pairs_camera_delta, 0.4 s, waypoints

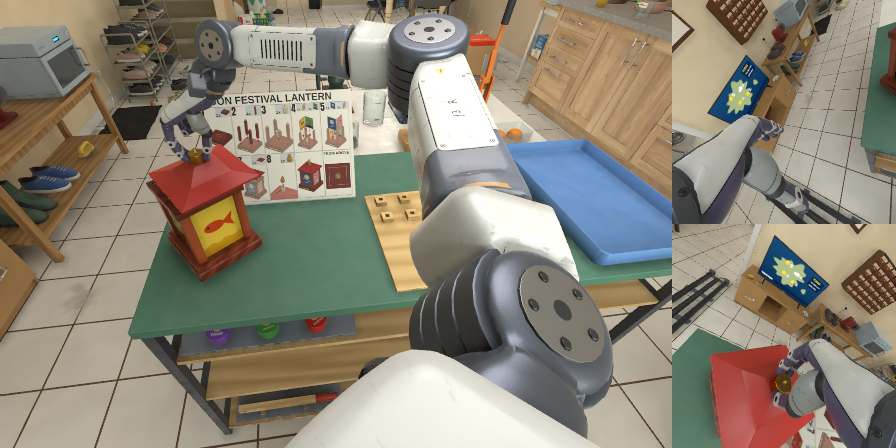R -282 -140 650, 0 72 69, -100 -3 4, 22, tips 14 27 124, 23 64 126, 6 65 125, -10 43 56, -22 42 51. L -472 115 380, 0 72 69, 81 40 -42, 96, tips 15 12 123, 21 -106 124, 4 -106 125, -13 -107 122, -28 -104 102. Base. Head -54 44. Camera 621, 0 -72 -70

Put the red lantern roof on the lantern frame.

R: position x=-26 y=+2 z=+3 rotation rx=+0.0 ry=-1.1 rz=-0.3 grip=-15 thumb thumb_x=+2 thumb_y=+19 thumb_z=-6 index index_x=-2 index_y=-11 index_z=-3 middle middle_x=+0 middle_y=-8 middle_z=-3 ring ring_x=+0 ring_y=+0 ring_z=+0 little little_x=+1 little_y=-1 little_z=+1 | L: position x=+1 y=+0 z=-1 rotation rx=+0.1 ry=+0.0 rz=+0.0 | base forward=+0 left=+0 turn_left=+0.0
